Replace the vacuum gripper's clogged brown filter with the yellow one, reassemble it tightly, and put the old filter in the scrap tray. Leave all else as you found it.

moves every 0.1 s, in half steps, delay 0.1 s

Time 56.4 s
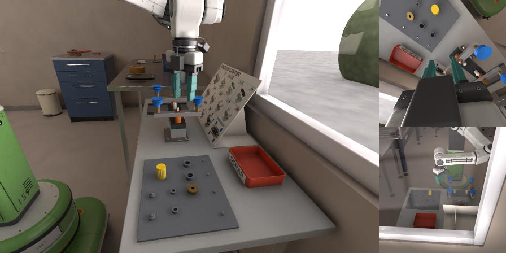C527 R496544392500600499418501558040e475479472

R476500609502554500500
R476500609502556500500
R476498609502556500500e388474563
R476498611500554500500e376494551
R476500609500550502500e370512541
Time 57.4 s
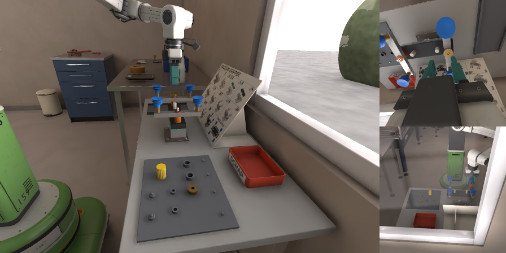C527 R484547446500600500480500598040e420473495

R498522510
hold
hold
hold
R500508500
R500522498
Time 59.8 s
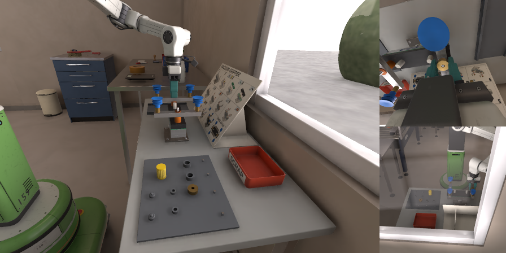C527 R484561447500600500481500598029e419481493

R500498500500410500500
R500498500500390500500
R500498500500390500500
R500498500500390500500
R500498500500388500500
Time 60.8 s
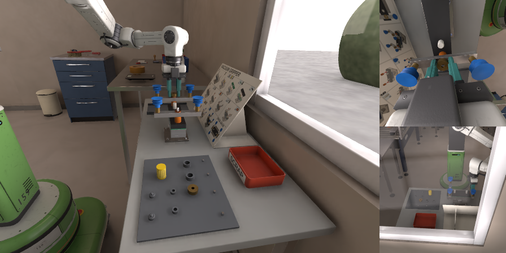C527 R484561447500600500410500457029e409508481

R498498500500390500500e497508495
R498498500500390500500e497508495
R498498500500390500500e497506495
R498498500502390500500e499494504
R498498500502390500500e500498502
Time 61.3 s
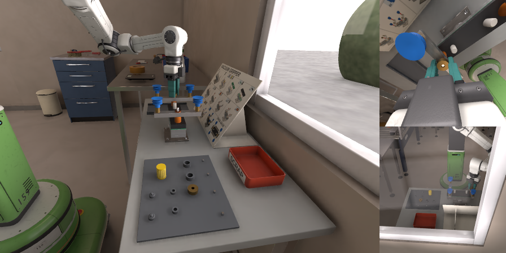C527 R484561447500600499489500401029e409510480

R498498500500390500500e500498502
R498498500502390500500e501496504
R498498500502390500500e503492507
R498498500500390500500e501492504
R498498500500390500500e502498500
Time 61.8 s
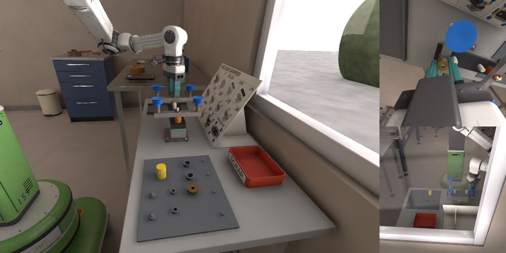C527 R484561447500600500578500437029e409510480

R498498500500390500500e500500500
R498498500500390500500e502496502
R498498500500390500500e503494503
R498498500500390500500e499508494
R500498500500398500510
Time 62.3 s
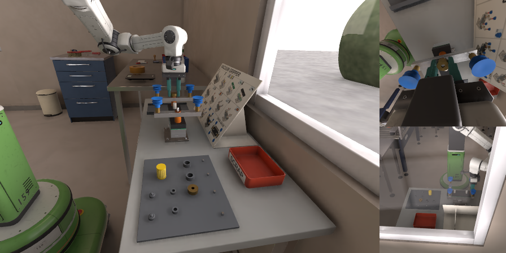C527 R484561447500600500595500532029e408511479

R500498500500434500507e496526481
hold
hold
hold
hold
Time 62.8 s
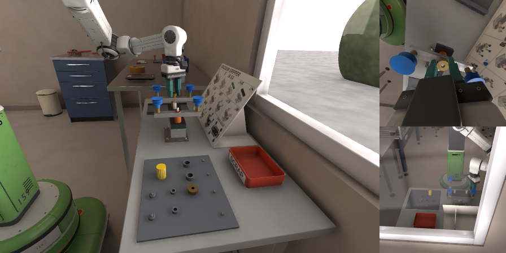C527 R484561447500600500575500566036e408514477

R498500498500508500500
R498500498500544500500
R500500498500582500500
R500500500500604500500e514442538
R500500500500608500500
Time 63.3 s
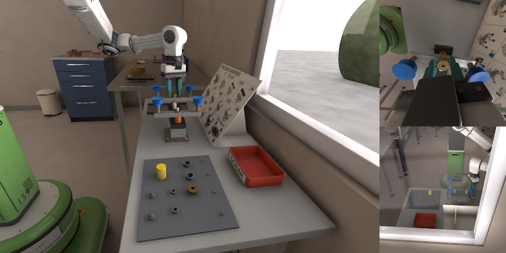C527 R484561447500600500595500532036e409507482

R500500500500608500500
R500500500500608500500e520442529
R500498500500606502500
R500498500500606500500
R500498500500608500500
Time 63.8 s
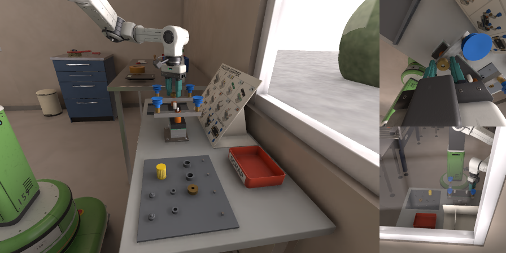C527 R484561447500600500579500439036e414492490

R500498500500608500500e520446519
R500500500500608500500
R500500500500608502500
R500498500500608502500
R500498500500606500500e523454509
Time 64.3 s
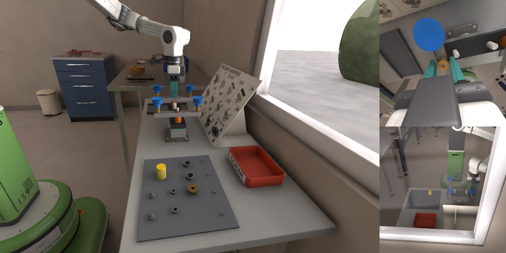C527 R484561447500600500492500400036e420479493

R498500500500606500500
R498500500500608500500e505484503
R500500500500608500500e500500500
R500498498500608500500e496508499
R500498500500608500500e500498500
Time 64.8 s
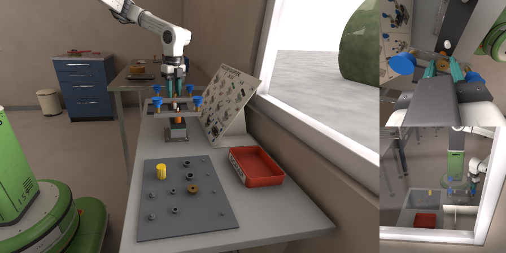C527 R484561447500600500413500451036e422475494

R500500500500608500500e498506498
R500500500500608500500e502496500
R500500500500608500500e500504498
R500498502500608500500e500498500
R500498500500606500500e498502500
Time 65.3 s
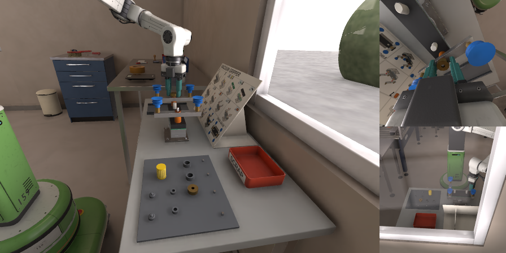C527 R484561447500600500411500545036e422475494

R500500500500606500500e502496500
R498500498500608500500e498504500
R500500500500608500500e502498500
R500498500500600500500e504492501
R500498500500564500500
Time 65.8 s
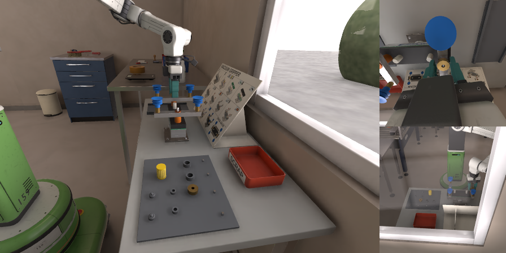C527 R484561447500600500487500599036e423474494

R500500498500526500500
R500500500
R500500500500500500464
R498498500500498500500
hold
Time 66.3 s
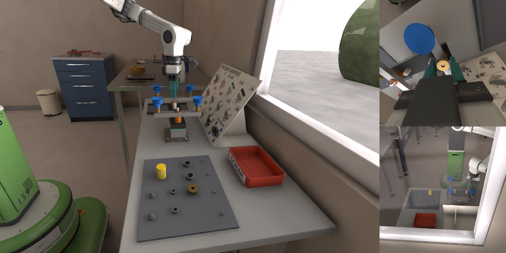C527 R484561447500600500507500600036e423473495

hold
R500500500
hold
hold
hold
R500500500500456500500
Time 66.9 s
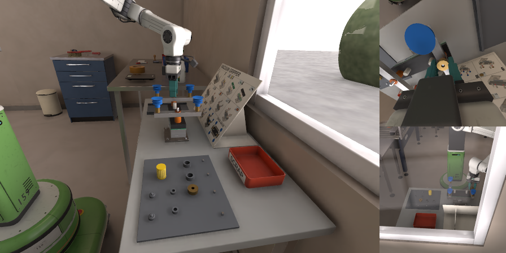C527 R484561447500600500506500600029e423473495

R500500500500412500500
R500500500500394500500
R500500500500394500500
R500500500500392500500
R500500500500392500500
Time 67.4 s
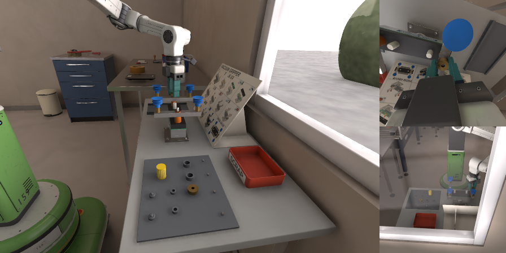C527 R484561447500600500426500568029e418484492

R500500500500392500500
R500500500500392500500
R500500500500392498500
R500500500500392498500
R500500500500392500500
